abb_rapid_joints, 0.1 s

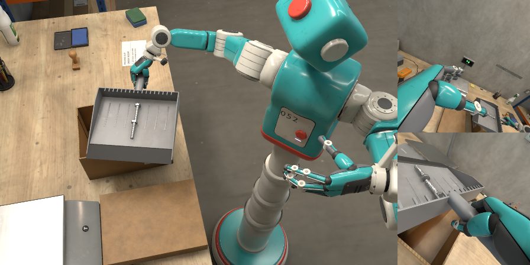R joints -49 35 76 93 88 -65 -10, 121 -471 1127, 29 26 -92, 78 -62 7, 5, tips 12 22 83, 17 50 86, 3 25 70, -5 20 58, -13 24 60. L joints 87 33 -19 87 102 -79 76, 333 66 1509, -27 -95 -16, -96 27 4, 63, tips 10 8 81, 14 -69 82, 3 -70 83, -8 -70 80, -19 -69 68. Torso joints 576. Camera 649 78 1958, -48 -30 -82, -55 83 1
T_ROB_R: MoveAbsJ [-49.5,34.7,76.1,93.4,88.0,-65.0,-9.9], vmax, fine, tool0;
T_ROB_R: g_MoveTo 5.3;
T_ROB_R: Set_thumb [11.5,22.0,82.6];
T_ROB_R: Set_index [16.6,49.6,85.5];
T_ROB_R: Set_middle [3.5,24.9,69.8];
T_ROB_R: Set_ring [-5.2,20.3,57.8];
T_ROB_R: Set_little [-13.0,23.7,59.5];
T_ROB_L: MoveAbsJ [86.7,32.9,-19.2,87.5,101.6,-78.8,75.9], vmax, fine, tool0;
T_ROB_L: g_MoveTo 63.4;
T_ROB_L: Set_thumb [9.9,7.6,81.3];
T_ROB_L: Set_index [13.9,-69.4,82.1];
T_ROB_L: Set_middle [2.6,-69.7,82.7];
T_ROB_L: Set_ring [-8.3,-70.2,80.2];
T_ROB_L: Set_little [-18.6,-68.6,67.6];
Set_torso [576.3];

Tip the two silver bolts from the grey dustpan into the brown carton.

T_ROB_R: MoveAbsJ [-49.4,35.4,82.8,82.0,88.7,-70.1,-18.0], vmax, fine, tool0;
T_ROB_R: g_MoveTo 0.0;
T_ROB_R: Set_thumb [9.2,30.9,80.4];
T_ROB_R: Set_index [16.1,43.0,84.5];
T_ROB_R: Set_middle [3.5,22.5,67.5];
T_ROB_R: Set_ring [-4.2,19.0,50.5];
T_ROB_R: Set_little [-12.5,24.3,60.2];
T_ROB_L: MoveAbsJ [86.7,32.9,-19.2,87.4,101.6,-78.8,75.8], vmax, fine, tool0;
